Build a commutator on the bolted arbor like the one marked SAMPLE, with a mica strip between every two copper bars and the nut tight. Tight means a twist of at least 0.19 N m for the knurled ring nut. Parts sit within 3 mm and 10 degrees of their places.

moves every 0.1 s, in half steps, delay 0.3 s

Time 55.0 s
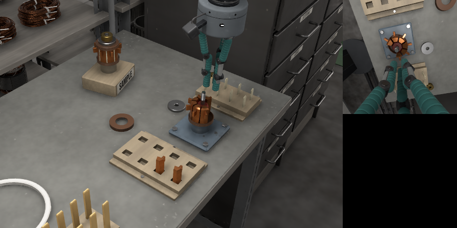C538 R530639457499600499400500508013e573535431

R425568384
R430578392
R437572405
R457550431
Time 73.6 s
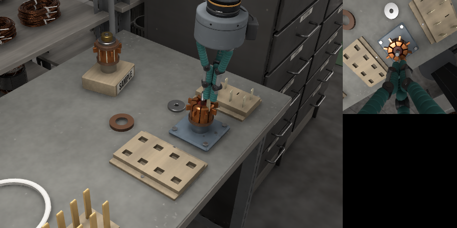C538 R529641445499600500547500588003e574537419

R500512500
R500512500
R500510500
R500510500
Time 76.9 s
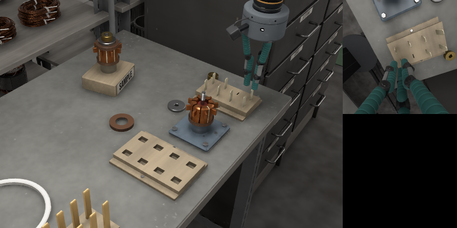C538 R559653477500600499402501520012e583536445

hold
hold
R498502501497500499500
R499506503
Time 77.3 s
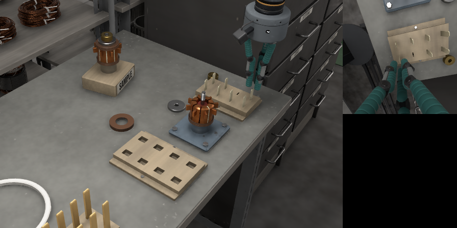C538 R560655479501600499400501510012e583537447

R499512503497500499500
R500516500499500498500
R499514498
R499508498500500500488
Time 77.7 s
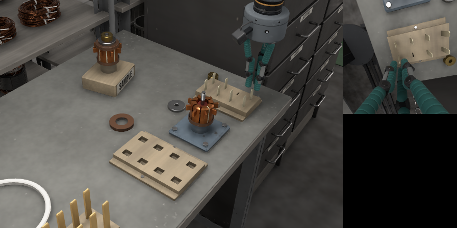C538 R560656480501600498400502510012e583537448

R500502500
R501500502
hold
hold
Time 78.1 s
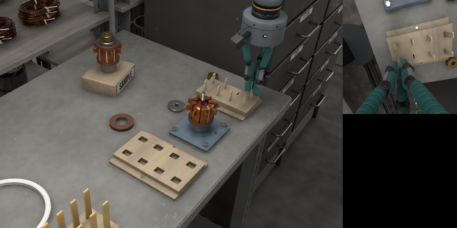C538 R560658479502600498400502510008e581539449

hold
hold
R500492500
R500480500
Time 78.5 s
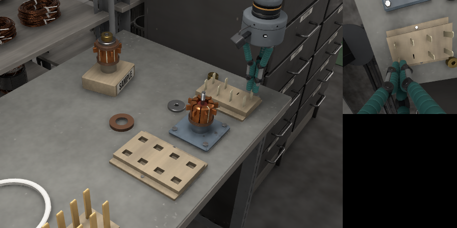C538 R560658480502600498400502510003e581539450

R498452496500502500500
R494428491500510500500
R477414475500528500500
R458416455501550497500
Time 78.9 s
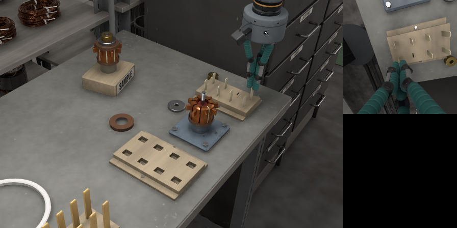C538 R560655480502600498401502510003e582538449

R435440431501574497500
R420466416502592499500
R414488412503598501500
R420498416501594502500
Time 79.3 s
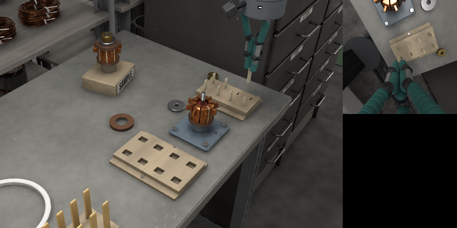C538 R555639475501600498405502530003e586531438

R435506431501576502500
R452510452502554504500
R474508474499530503500
R492504490499512503500
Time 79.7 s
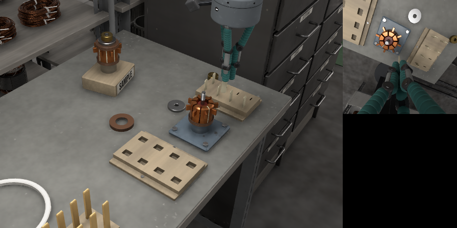C538 R536635455501600499452501588003e579532426

hold
R500502500
hold
hold
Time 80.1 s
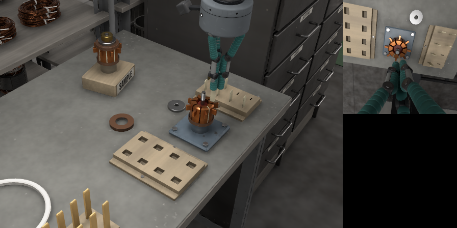C538 R532636450500600499470501595003e576534422

hold
R500502500501502497500
R498504501
R497508499
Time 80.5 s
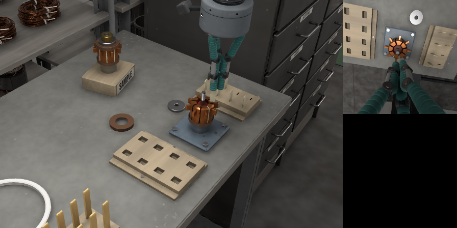C538 R532637450500600499470501595003e576534422

R500510500
R502510499
R500510500
R498512501
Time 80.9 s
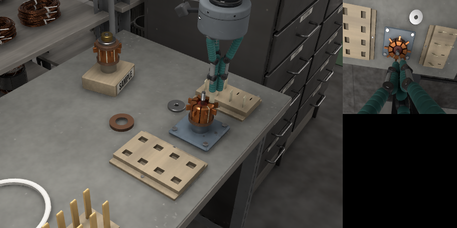C538 R531638449501600500471501596003e575535422

R500512500
R500510500
R500510500
R500512500
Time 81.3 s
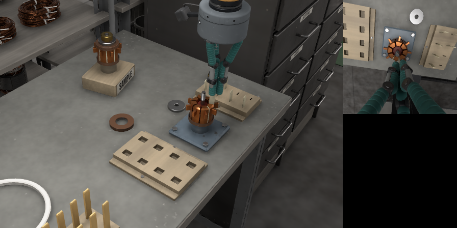C538 R531640450501600500471501596003e574536422

R500512500
R500510500
R500510500
R500512500
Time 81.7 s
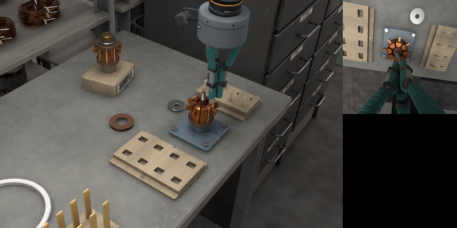C538 R532643450501600500471501596003e573536423

R500512500
R500510500
R500508500
R500506500
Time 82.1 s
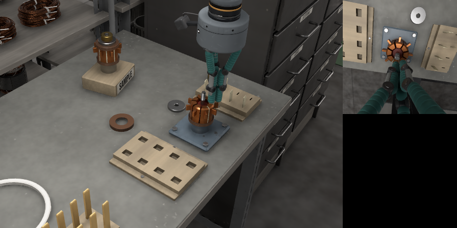C538 R532645449501600500471501596003e572537423

R500504500500500500514
R500500500500500500506
hold
hold
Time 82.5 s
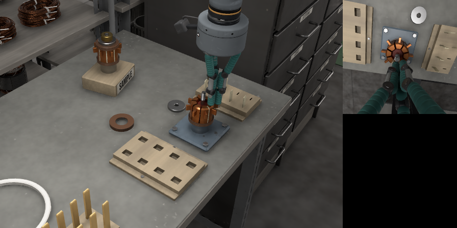C538 R532647449501600500471501596003e572538423

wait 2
R500496500
R501490502
R503482503
R507478506499494498500
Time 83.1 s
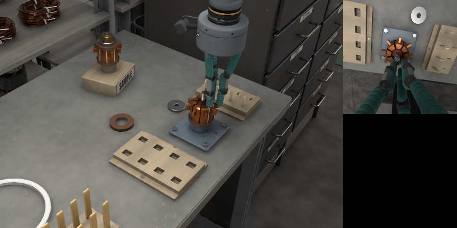C538 R532647449501600500471501596012e572538423

R518484523500478500500
R531496544500460500500
R539506575498436501500
R538514599498418501500
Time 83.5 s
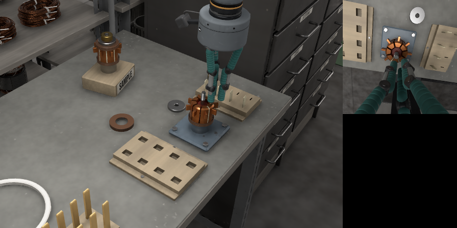C538 R532643450501600500469501595012e573537423

R533528614498408501500
R528542616500406500500
R521546604500416500500
R516540582501432502500
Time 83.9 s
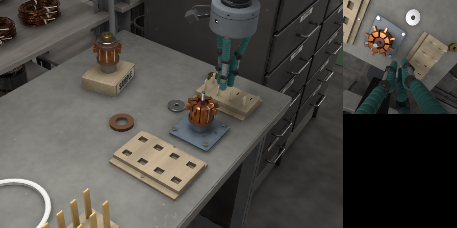C538 R540644465501600500432501573012e576536433

R509526553501458502500
R504512526501478502500
hold
R501500502
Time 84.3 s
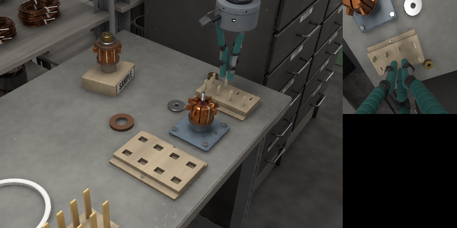C538 R544653487501600499402501520012e575542453

hold
hold
R500502500499500498500
R498506501498498496500
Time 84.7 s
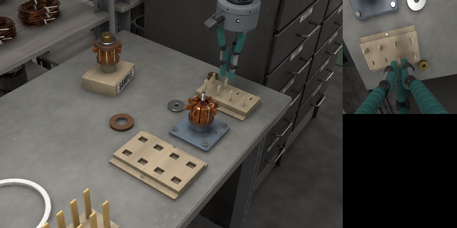C538 R545655491500600499400500510012e575543456

R498512501498498496500
R498516501
R500514500
R500508500500500500488
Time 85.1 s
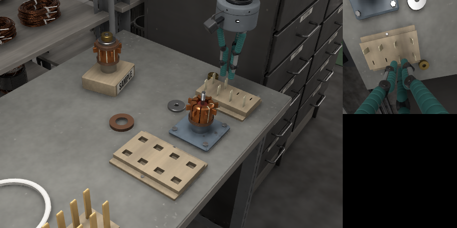C538 R545655491501600499400501509012e575544456

R500504500
R500502500
hold
hold
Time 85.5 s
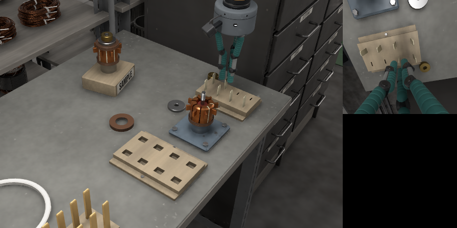C538 R545658491502600498400502509011e573546457

hold
hold
R500494500
R500482500
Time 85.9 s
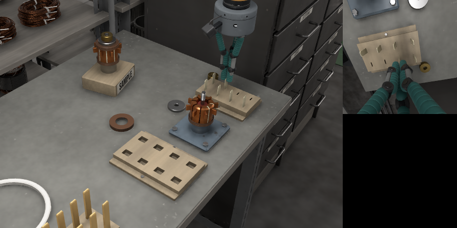C538 R545658491502600498400502509003e573546458

R499456498500502500500
R496430491500504500500
R490416470500510500500
R480416446500516500500
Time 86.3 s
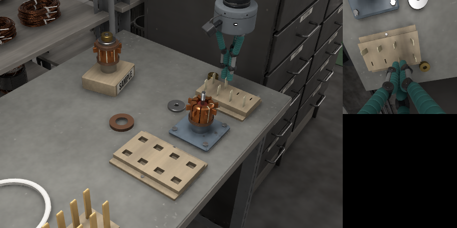C538 R545657491502600498400502509003e574545457

R469438413500526500500
R460464391500534500500
R456486386500536500500
R459496394500534500500
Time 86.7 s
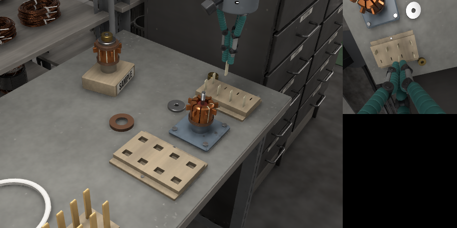C538 R542640485501600499401501516003e578537448

R469504420500526500500
R479508448501516502500
R489508474499508503500
R496504491
